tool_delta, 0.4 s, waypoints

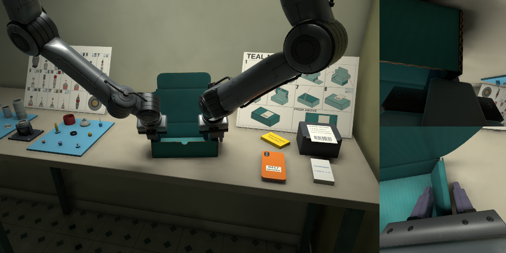R 76 515 903, 7 85 52, 100 -8 0, 41. L -130 512 907, -1 81 59, -100 -1 0, 13. Base. Camera 543, -1 46 89, 100 2 0

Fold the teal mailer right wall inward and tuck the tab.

R499505503498500500459 L502501502500500501487 B500500500
